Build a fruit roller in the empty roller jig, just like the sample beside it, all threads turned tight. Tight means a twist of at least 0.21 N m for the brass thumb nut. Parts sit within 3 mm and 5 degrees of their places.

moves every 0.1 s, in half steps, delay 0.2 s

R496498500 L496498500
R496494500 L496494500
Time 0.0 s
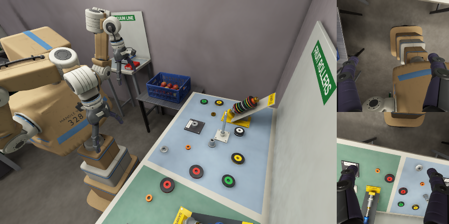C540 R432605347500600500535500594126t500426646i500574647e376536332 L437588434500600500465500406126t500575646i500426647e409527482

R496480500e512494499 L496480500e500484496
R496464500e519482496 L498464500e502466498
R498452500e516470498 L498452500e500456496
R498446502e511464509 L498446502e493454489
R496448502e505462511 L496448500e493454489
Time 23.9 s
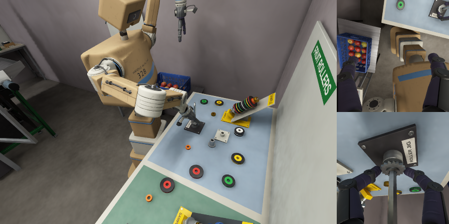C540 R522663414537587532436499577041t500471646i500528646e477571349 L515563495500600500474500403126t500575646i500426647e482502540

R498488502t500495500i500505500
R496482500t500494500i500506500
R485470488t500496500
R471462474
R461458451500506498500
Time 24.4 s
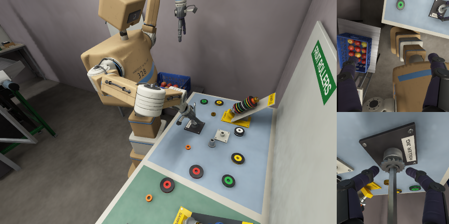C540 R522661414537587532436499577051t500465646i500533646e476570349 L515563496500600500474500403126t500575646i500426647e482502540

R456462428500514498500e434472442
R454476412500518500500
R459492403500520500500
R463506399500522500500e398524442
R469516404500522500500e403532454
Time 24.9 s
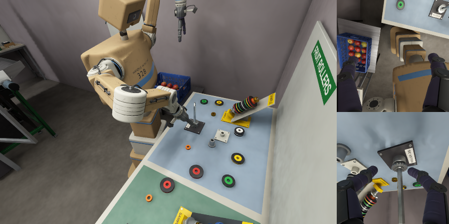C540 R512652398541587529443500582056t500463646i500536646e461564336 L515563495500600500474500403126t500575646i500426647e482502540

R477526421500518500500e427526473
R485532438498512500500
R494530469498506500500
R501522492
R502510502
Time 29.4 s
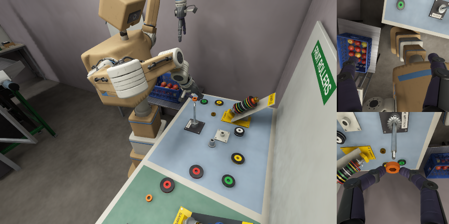C540 R522619413530587540420500560023t500479646i500519646e466547344 L515563496500600500474500403126t500575646i500426647e482502540

hold
hold
R500512502498500500500
R500526504498502502500
R498532504498502502500
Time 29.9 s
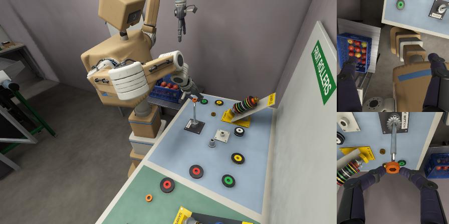C540 R522621414530586540420500560023t500479645i500519646e467548344 L515563495500600500474500403126t500575646i500426647e482502540

R498530502
R498526500
R496524500
R496538502
R498554502
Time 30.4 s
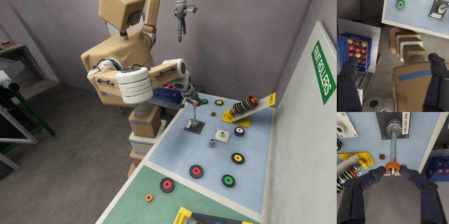C540 R522630414530587539420500560023t500479645i500519646e470553345 L515563495500600500474500403126t500575646i500426647e482502540

R500564502
R498566502e512542503
R496568500e510540503
R498566500t500507498i500490496e509542505
R498560502t500508498i500488496
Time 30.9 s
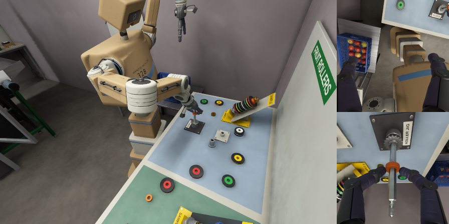C540 R522646414529587539420500560023t500479645i500519646e472562345 L515563495500600500474500403126t500575646i500426647e482502540

R498550502t500505499i500492497
R498528500
hold
R498498500
hold
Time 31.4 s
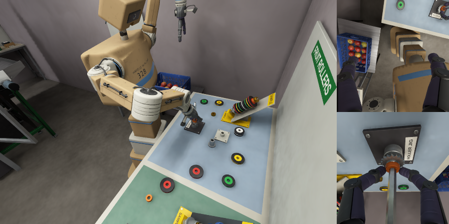C540 R522659414530587539420500560023t500479646i500519646e474572346 L515563495500600500474500403126t500575646i500426647e482502541

Rt500504499i500494499
Rt500501500i500498500
R498494502t500499500i500501500
R498488502t500497500i500503500
R498482500t500495500i500505500
R487470486t500484500i500517500
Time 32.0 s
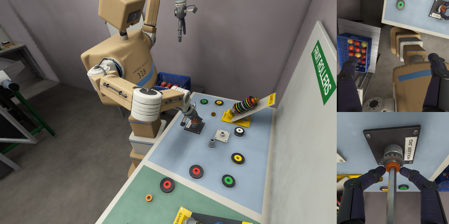C540 R522659414530587539420500560026t500478646i500520646e474572346 L515563495500600500474500403126t500575646i500426647e482502540

R476460467t500475500i500526500
R471460436500504500500
R474466408500506500500
R479480387500508500500e418484444
R482494377500510500500i500502500
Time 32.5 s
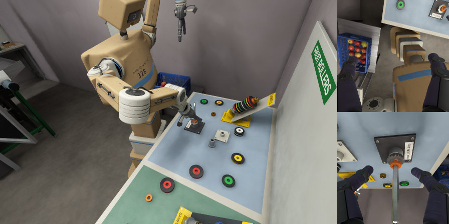C540 R518651403531587538422500562075t500453646i500545647e466567339 L515563496500600500474500403126t500575646i500426647e482502541

R485504371500512500500
R486508374500514500500
R488512374500514500500
R490514376500514500500
R492518380500514500500
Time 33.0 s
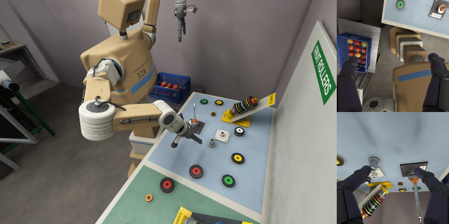C540 R513651369535587536429500570080t500451646i500548646e443567327 L515563495500600500474500403126t500575646i500426647e482502541

R493522386500512500500
R496526411e502506500
R499528437498504500500e514506502
R501524472e516506504
R501518492498502500500
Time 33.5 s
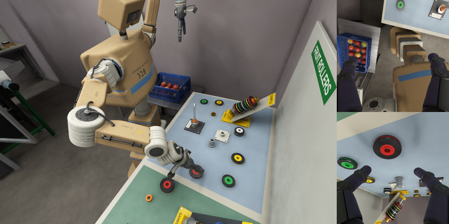C540 R511658340538586533435499576080t500451646i500548646e434570324 L515563495500600500474500403126t500575646i500426647e482502541

R502508502
hold
hold
hold
hold
hold
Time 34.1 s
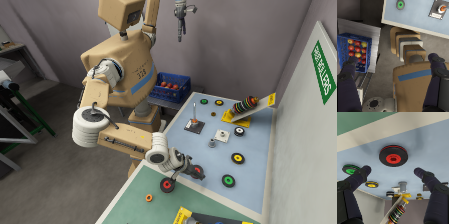C540 R512661337539586532436500577080t500451646i500548646e437571325 L515563495500600500474500403126t500575646i500426647e482502540

R498494504
hold
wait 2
R503514506t500503500i500496500
R507532511t500508500i500489500
R507538511t500503500i500495500
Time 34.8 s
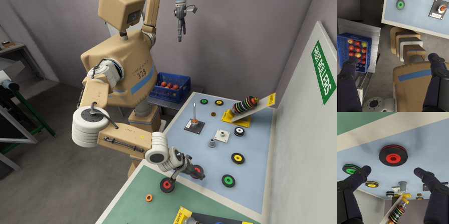C540 R512661337539586532436500577080t500451646i500548646e436571325 L515563495500600500474500403126t500575646i500426647e482502540

R507534509t500499500i500502500
R503524506t500497500i500505500
R501512506
hold
R500498504
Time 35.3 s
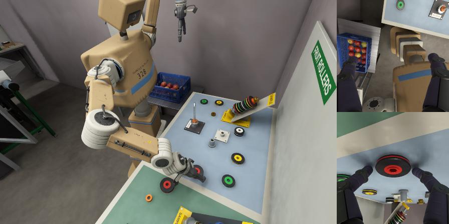C540 R514671339538586532436500577074t500454646i500545647e441575326 L515563495500600500474500403126t500575646i500426647e482502540

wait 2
Rt500506500i500494500
Rt500512500i500488500
R498492502t500512500i500488500
R498484502t500512500i500488500
R500466504t500505499i500491499
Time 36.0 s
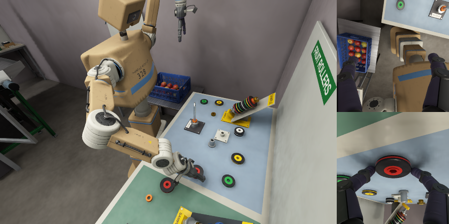C540 R514671339539586532436500577063t500461646i500540647e442576326 L515563495500600500474500403126t500575646i500426647e482502540

R499448508t500510498i500481497
R500422520500496500500t500516496i500472494
R502402534500494500500
R504394553500492500500t500518496i500472494
R504398569500490502500
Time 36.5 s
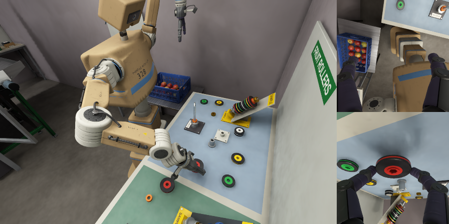C540 R514658342538586533435500576061t500462646i500539647e438571325 L515563495500600500474500403126t500575646i500426647e482502540

R507404581500490502500e515456508
R508410589502490500500
R507418595502488500500
R508424602500488500500
R508432608500488500500
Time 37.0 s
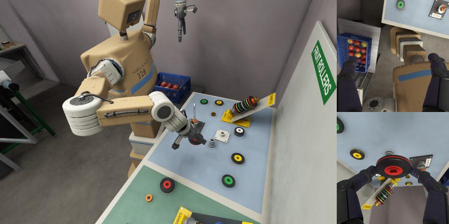C540 R516635359536586535430500571060t500462646i500539647e438560326 L515563495500600500474500403126t500575646i500426647e482502540

R509440614502488500500
R509452618502490502500e562460537
R509464618500490500500e565462544
R509478618500490500500e569474548
R507494612502492500500e567486550
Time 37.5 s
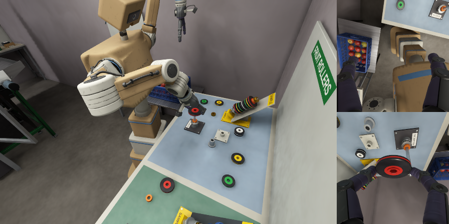C540 R520617391531587538422500563060t500462646i500539647e450550332 L515563495500600500474500403126t500575646i500426647e482502540

R504510585
R502518555
R501518528
R499514510
R498508502
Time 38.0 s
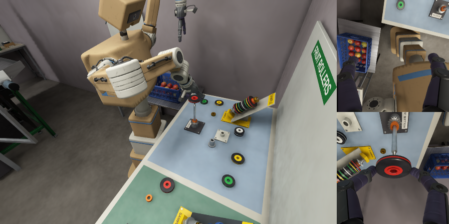C540 R522619413529587540420500560060t500462646i500539647e466547343 L515563496500600500474500403126t500575646i500426647e482502540

hold
hold
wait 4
R496498500
hold
hold
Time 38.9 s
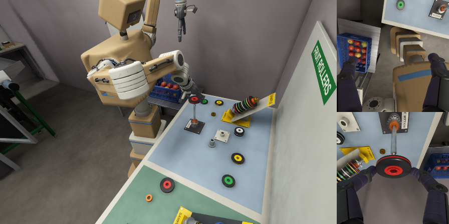C540 R522621413530587540420500560060t500462646i500539647e467548344 L515563495500600500474500403126t500575646i500426647e482502540

hold
R500510504498500502500
R502522504498502504500
R500530502
R498532502500502500500
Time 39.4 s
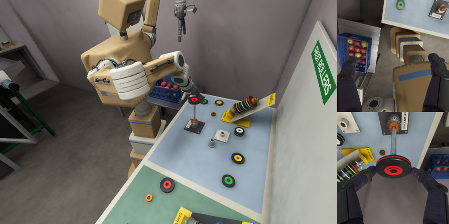C540 R522623414529587540420500560060t500462646i500539647e468549344 L515563495500600500474500403126t500575646i500426647e482502540

R498526500
R496524500
R498530502
R498544502
R498556502e512530503
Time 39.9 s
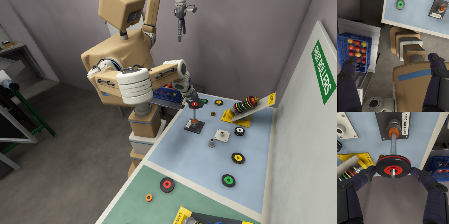C540 R522631413529587539421499561060t500462646i500539647e470553344 L515563495500600500474500403126t500575646i500426647e482502540

R498564502
R498568502
R498568500
R496560500
R496548502
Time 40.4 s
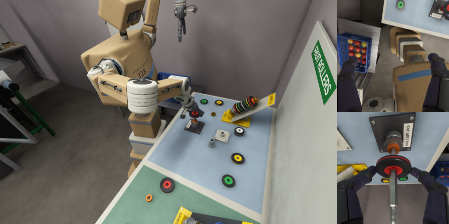C540 R522648414529587539420499561060t500462646i500539647e473563345 L515563495500600500474500403126t500575646i500426647e482502540

R498528502
hold
R498498500
hold
hold
